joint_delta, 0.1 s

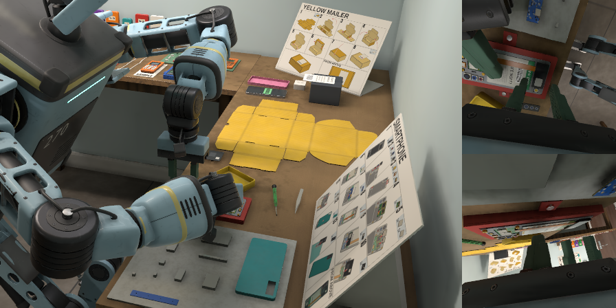R joints 104 34 -86 92 -52 55 -71, 482 -9 40, -28 78 -55, -94 -34 0, 0. L joints 136 13 -107 111 -81 72 5, 404 2 54, 0 -1 -100, -100 -1 0, 39. Torso joints 346. Base. Camera 728 -940 676, -19 86 -48, 97 24 4

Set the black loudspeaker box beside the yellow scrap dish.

R500501500501500500500500 L497502498503494496502500 B500500500
